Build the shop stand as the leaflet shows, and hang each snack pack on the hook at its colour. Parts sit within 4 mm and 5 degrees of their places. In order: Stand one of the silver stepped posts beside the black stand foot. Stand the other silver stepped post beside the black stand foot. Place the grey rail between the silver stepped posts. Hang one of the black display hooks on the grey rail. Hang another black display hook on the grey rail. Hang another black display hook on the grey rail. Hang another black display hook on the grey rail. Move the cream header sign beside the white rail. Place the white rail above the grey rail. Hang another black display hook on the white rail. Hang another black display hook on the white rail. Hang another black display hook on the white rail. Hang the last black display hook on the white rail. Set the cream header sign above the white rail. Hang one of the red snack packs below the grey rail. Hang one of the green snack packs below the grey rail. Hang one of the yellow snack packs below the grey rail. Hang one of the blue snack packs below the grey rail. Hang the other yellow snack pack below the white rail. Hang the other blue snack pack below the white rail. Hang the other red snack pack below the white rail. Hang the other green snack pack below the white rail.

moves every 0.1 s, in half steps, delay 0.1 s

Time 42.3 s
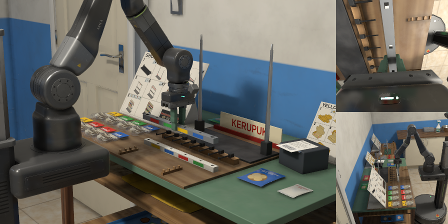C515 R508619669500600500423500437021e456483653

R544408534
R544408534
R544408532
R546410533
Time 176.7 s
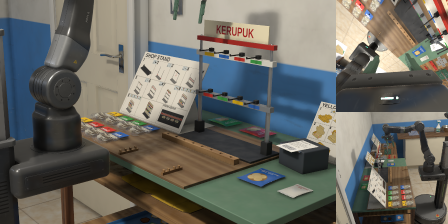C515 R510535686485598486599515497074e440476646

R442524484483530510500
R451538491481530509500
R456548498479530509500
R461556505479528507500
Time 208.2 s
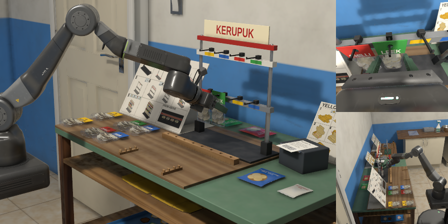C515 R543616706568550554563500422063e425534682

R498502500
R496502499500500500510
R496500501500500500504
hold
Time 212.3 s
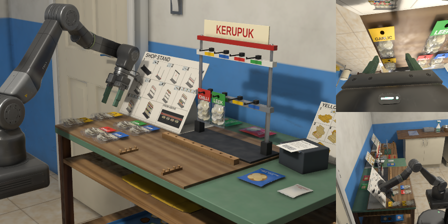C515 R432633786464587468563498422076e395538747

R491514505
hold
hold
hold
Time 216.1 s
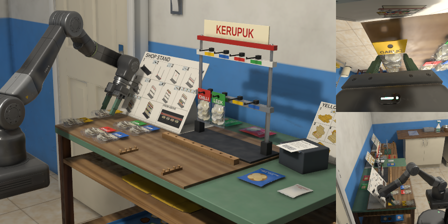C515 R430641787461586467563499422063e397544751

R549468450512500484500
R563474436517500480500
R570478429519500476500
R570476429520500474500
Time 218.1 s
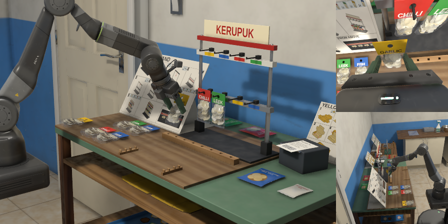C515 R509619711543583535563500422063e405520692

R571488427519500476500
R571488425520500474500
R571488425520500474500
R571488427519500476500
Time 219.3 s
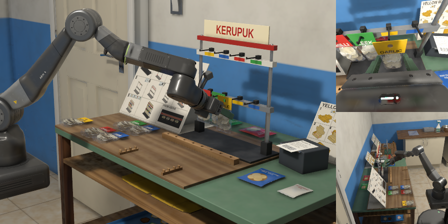C515 R546615684567550554563500422063e428537671

hold
hold
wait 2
R496496501
R494496503
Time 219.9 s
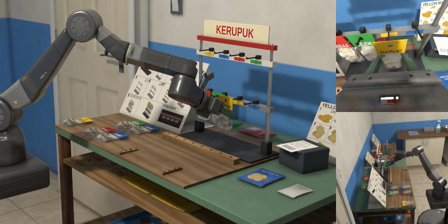C515 R547615684567550555563500422063e428537671

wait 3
R498498500
hold
hold
R500498502500500502500
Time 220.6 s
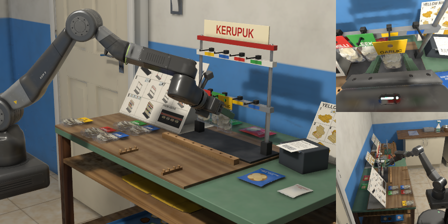C515 R547615684567550555563500422063e428537671

R501498504
R507500509498500502500
R512498514
R518498519
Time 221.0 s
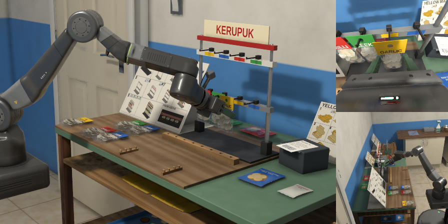C515 R548615686566552554563500423063e429538672

R520498517
R520500517500502498500
R516500516
R512498514503500496500
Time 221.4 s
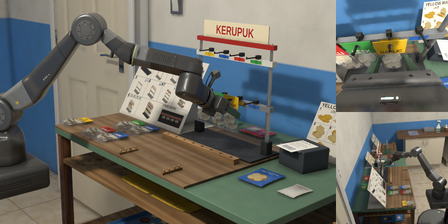C515 R553616690567551554563500422063e432540674

R509498507
R504500503
hold
hold
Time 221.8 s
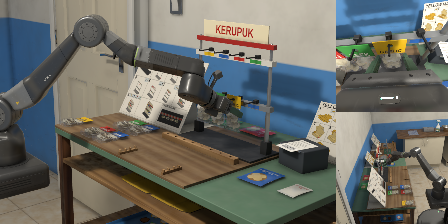C515 R555616691568550554563500422063e433542675

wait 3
R498498500
R498500500
R498502500
R496502501500500500510
R496500501500500500504
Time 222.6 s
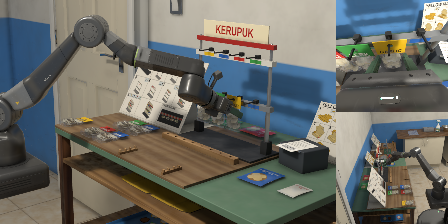C515 R555617691568550554563500422063e433542675

hold
R498498500
hold
hold
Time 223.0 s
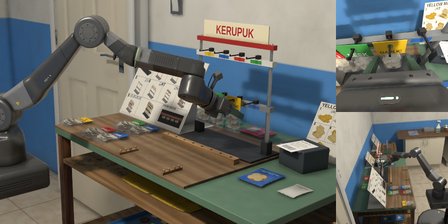C515 R555617691567550554563500422067e433542675

hold
hold
hold
hold
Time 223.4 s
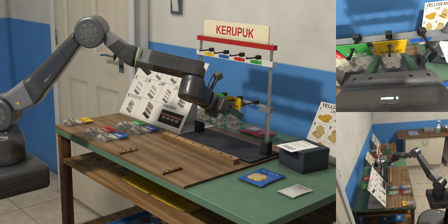C515 R555617691567550554563500422067e433542675

hold
R491496495
R480496487
R467498475
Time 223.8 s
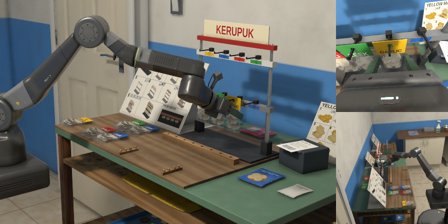C515 R555617691567550554563500422067e433542675

R456500468500500500509
R448500471497500504500
R444502480495500507500
R443506502488500512500
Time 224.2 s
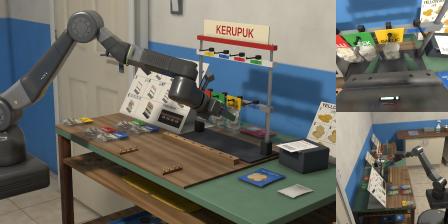C515 R544617684567552554562500422076e426535671

R445512521483498520500
R444512539480498526500
R443514545478500529500
R443514547476500529500
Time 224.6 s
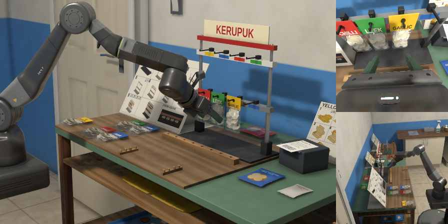C515 R532620689557568547563500422076e420529679

R443514545476500529500
R443514545476500529500
R441514546476500529500
R441514546476500527500
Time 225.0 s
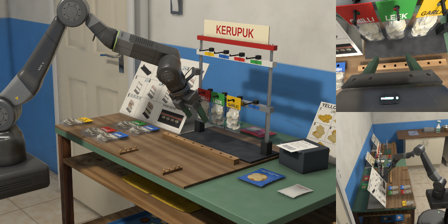C515 R520623699540586533563500422076e416526689

R441512544476500527500
R441510544478500529500
R441512544478500529500
R441512544476500529500
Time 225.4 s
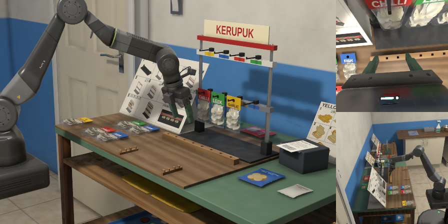C515 R508626709520597516563500422076e414526698

R439510544476500529500
R441508544478500529500
R441508544478500529500
R441510544478500529500
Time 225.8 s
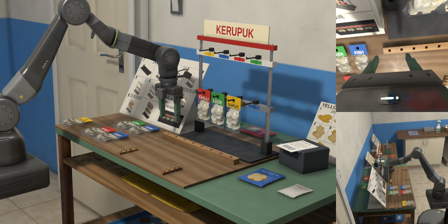C515 R497629717502600501563500422076e414528705

R442508542478500527500
R440508542478500529500
R439506544478500529500
R443506545478500527500
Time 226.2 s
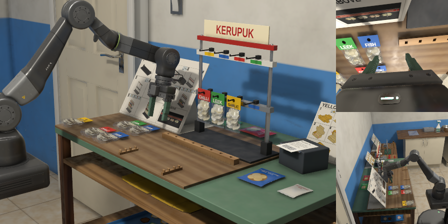C515 R484631727480597484563500422076e416532714

R446506541480500526500
R455512530483500522500
R469518522488500516500
R482518512495500509500
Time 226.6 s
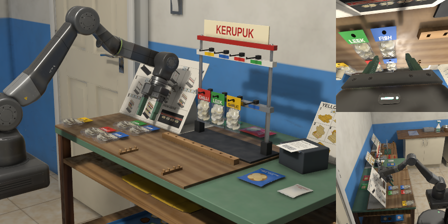C515 R472633736462587468563499422076e419540726

R494512503
R498506500
R498502500500500500500
hold
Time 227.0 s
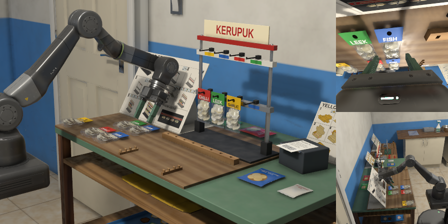C515 R471636737459585467563500422076e420541726

hold
hold
hold
R500500498
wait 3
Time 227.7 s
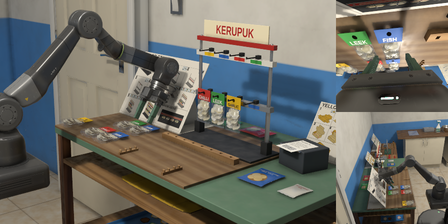C515 R471636737459585467563500422076e420541726

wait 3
R498502500
R498508498
R498520498
R498530498
R498534500
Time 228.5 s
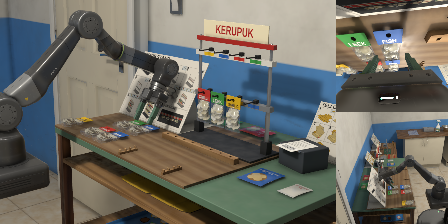C515 R471639737459585467563500422076e420542727

R498532500
R498522500
R498512500
hold
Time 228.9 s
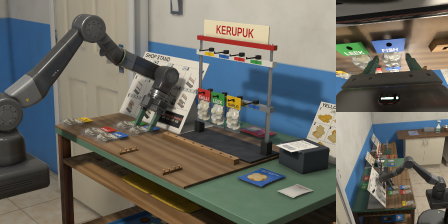C515 R471646737459585467563500422076e423546728

hold
R498498500500500500484
hold
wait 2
R498500498
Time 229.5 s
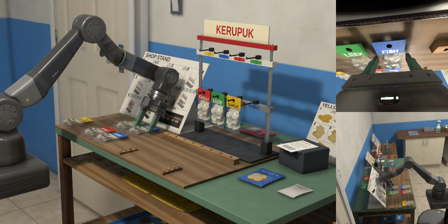C515 R471646737459585467563500422076e423546728

hold
R498500498500500500495
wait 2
R498492500
R498482498
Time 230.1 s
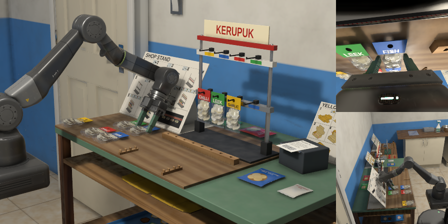C515 R471646737459585467563500422063e423545728

R505470495503500496500
R514462488505500493500
R528466474510500487500
R542474459517500480500
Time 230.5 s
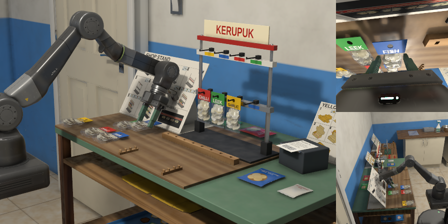C515 R474640735462587469563500422063e421542726

R553480451519500476500
R558484445522500473500
R562486446522500471500
R562484446522500471500
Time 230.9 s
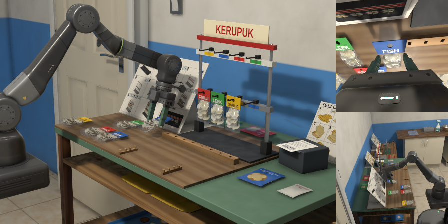C515 R488635722482597486563500422063e419534713

R562482446522500471500
R562482444522500471500
R560482446522500473500
R560482446522500473500
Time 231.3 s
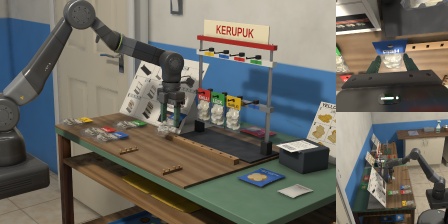C515 R500633712500600501563500422063e418531704

R562480446522500471500
R562480444522500471500
R560480444522500471500
R560478446522500471500
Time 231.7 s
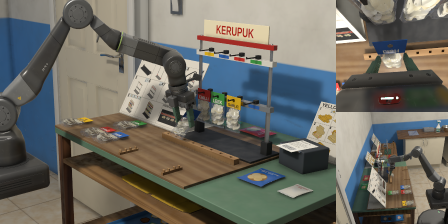C515 R516628698523595520563500423063e420529691

R560478446522500473500
R560478446522500473500
R560478446522500471500
R558476445522502471500
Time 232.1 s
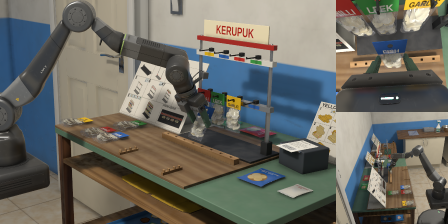C515 R528624688540586533563500423063e422531684

R558476443522502473500
R558474443522500473500
R558474445522500471500
R558474447522500471500
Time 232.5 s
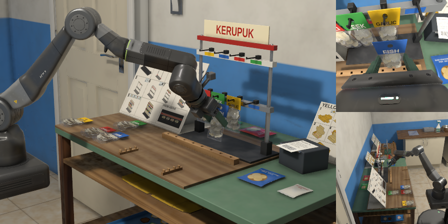C515 R543619674558566547563500422063e428537670

R554478457519500476500
R549482470517500480500
R541488494510500487500
R533492509505500493500
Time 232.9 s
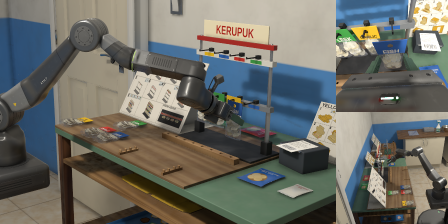C515 R555615667567551554563500422063e434545663

R522496515
R511498510
R503496505
hold
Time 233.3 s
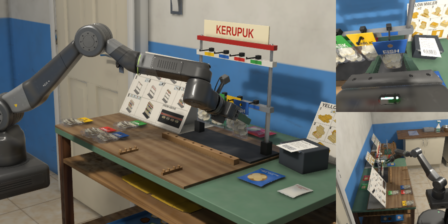C515 R559615669567550555563500422063e436548664

hold
hold
hold
hold
R496496501
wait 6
R500498502
R501498504498500502500
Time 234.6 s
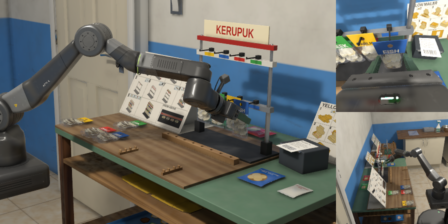C515 R558615670567550555563500422063e436548664

R507500509
R512500514498500502500
R518500517
R520498519
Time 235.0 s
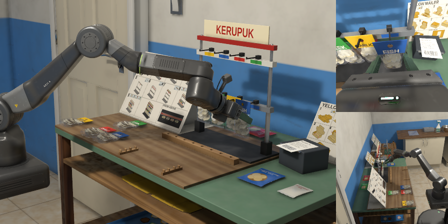C515 R561615672566552554563500423063e438550666

R520498517502500498500
R518498515
R514500512502500498500
R509498511
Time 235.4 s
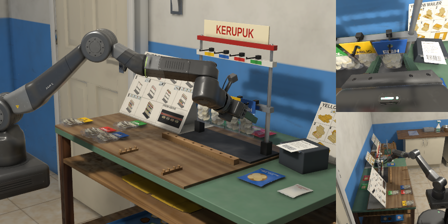C515 R565616675566551554563500423063e441553667

R503498506500500498500
hold
hold
hold
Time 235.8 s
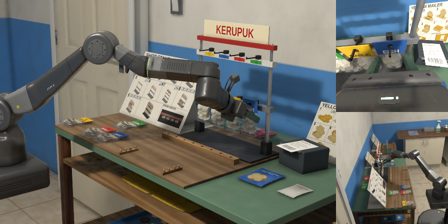C515 R567616676567550555563500423063e442554668

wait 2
R496498499
R496500499
R498502500
R498502500500500500510
R498500502500500500504
